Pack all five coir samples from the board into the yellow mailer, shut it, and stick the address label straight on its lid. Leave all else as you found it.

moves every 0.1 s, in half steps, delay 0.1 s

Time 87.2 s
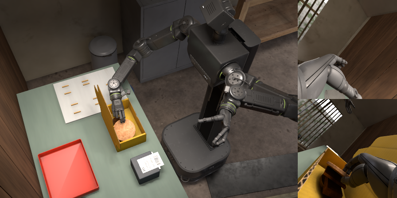C554 R475868475514575436515434426012t512528605i520551605m506552605r492536548l483535543e505836580 L559750392409511460460505591081t513510603i518411604m503410605r489410602l476412586e663766426

Ri500504501m500504501
Ri499504501m500504501
Ri500504501m500504501
Ri500504501m500504501
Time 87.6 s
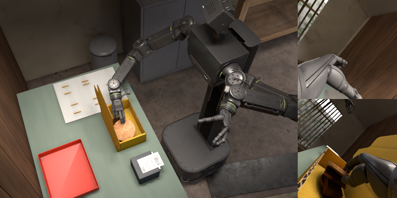C554 R475868475514575436515434426018t512528605i520558607m506559606r492536548l483535543e504835580 L559750392409511460460505591081t513510603i518411604m503410605r489410602l476412586e663766426

Ri500504501
Ri500504501m500503501
Ri501504500m500503500
Ri501504500
Ri501504500m500502500
R504500499502500500500i500504500m501503500
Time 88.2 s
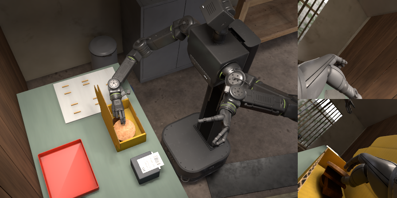C554 R475868475514575436515434426023t512528605i520565607m506563607r492536548l483535543e504835580 L559750392409511460460505591081t513510603i518411604m503410605r489410602l476412586e663766426

R504508499510500504500i500504500
R505516497519500505500i500504500m500503500
R503526496527500507500i501504500m500503500
R503532494533500506500i501504500m500503500
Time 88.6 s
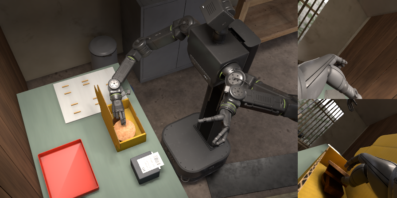C554 R475870475512580442516440421027t511528605i521570607m507566607r492536548l483535543e503833579 L559750392409511460460505591081t513510603i518411604m503410605r489410602l476412586e663766426

R503534496535500506500i501504500m500503500
R504534501533500506500i500504500m500503500
R502526513523500506500i500504500m500503500
R500514522i500504500m500503500e492484509
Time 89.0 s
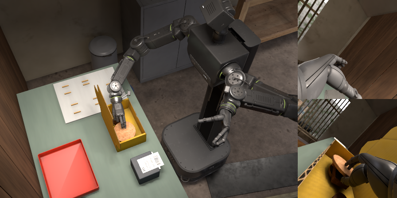C554 R475876476509589456518455412034t511527605i521575607m507572607r492536548l483535543e500829577 L559750392409511460460505591081t513510603i518411604m503410605r489410602l476412586e663766426

R505490527506502499500i501504500m501503500
R514462527505504495500m501502500
R530422515512508490500i500502500
R539392509522512488500i498502500m499503500
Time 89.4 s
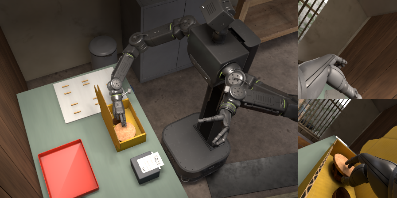C554 R476872480510591460516458410037t512528605i522579607m508576607r492536548l483535543e498824582 L559750392409511460460505592081t513510603i518411604m503410605r489410602l476412586e663766426

R528380513524522490500m499504500e460378534
R506382523521534496500m498504500
R490398537508542499500i498503499m498504500
R486414544494546501500i498504499m498503500
